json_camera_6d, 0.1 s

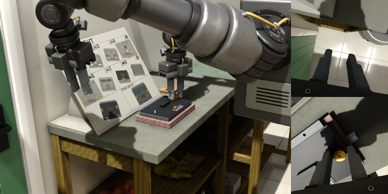R 102 -7 1250, 3 93 36, 80 -24 55, 28. L -162 -23 924, 16 82 55, 85 17 -51, 27. Base. Camera 486, -3 -94 -35
{"right": {"position": [0.102, -0.007, 1.250], "rotation": [-0.600, -0.269, 0.753, 0.799, -0.235, 0.553], "gripper": 0.028}, "left": {"position": [-0.162, -0.023, 0.924], "rotation": [0.508, -0.546, 0.666, 0.845, 0.170, -0.506], "gripper": 0.027}, "base": [0.000, 0.000, 0.000]}

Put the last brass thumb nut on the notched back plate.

{"right": {"position": [0.102, -0.011, 1.249], "rotation": [-0.598, -0.270, 0.755, 0.801, -0.233, 0.551], "gripper": 0.034}, "left": {"position": [-0.162, -0.023, 0.924], "rotation": [0.509, -0.545, 0.667, 0.845, 0.170, -0.506], "gripper": 0.027}, "base": [0.000, 0.000, 0.000]}
